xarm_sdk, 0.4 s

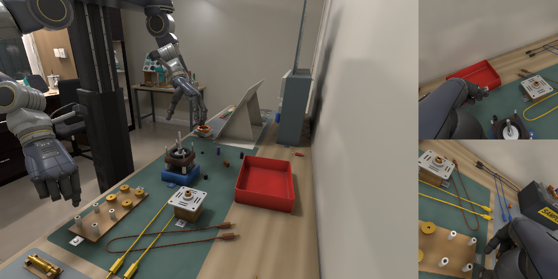R 381 -369 893, -1 0 -100, 100 -6 -1, 11, tips 15 28 124, 15 65 126, 6 43 74, -10 40 66, -22 39 60. L 411 -23 1001, 8 -38 -92, -98 -21 0, 96, tips 15 9 124, 21 -102 126, 4 -103 125, -12 -103 122, -28 -102 103. Base. Camera 855 -502 1202, -53 75 -39, 81 59 2
right.set_servo_cartesian([380.8, -368.6, 893.4, -179.7, -0.1, 86.3])
right.set_gripper_position(96)
right.move_thumb(14.9, 28.4, 124.3)
right.move_index(15.3, 65.4, 125.8)
right.move_middle(5.9, 43.1, 73.9)
right.move_ring(-9.8, 40.2, 66.2)
right.move_little(-21.6, 38.9, 59.6)
left.set_servo_cartesian([411.1, -22.8, 1000.8, 179.9, -23.1, -77.8])
left.set_gripper_position(850)
left.move_thumb(15.0, 9.2, 123.9)
left.move_index(21.0, -101.7, 125.6)
left.move_middle(4.0, -103.1, 125.2)
left.move_ring(-12.5, -102.9, 121.6)
left.move_little(-28.1, -102.3, 103.2)
base.move(0.0, 0.0, 0.0)

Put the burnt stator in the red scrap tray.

right.set_gripper_position(95)
right.move_thumb(14.9, 28.5, 124.3)
right.move_index(15.0, 65.3, 125.8)
right.move_middle(5.7, 43.2, 73.5)
right.move_ring(-9.8, 40.2, 65.7)
right.move_little(-21.4, 38.8, 59.6)
left.set_servo_cartesian([416.6, -52.1, 942.6, 180.1, -24.8, -77.4])
left.move_thumb(15.1, 9.5, 124.3)
left.move_index(21.1, -103.1, 125.5)
left.move_middle(4.0, -103.2, 125.3)
left.move_ring(-12.5, -102.9, 121.5)
base.move(0.1, -0.1, 0.0)
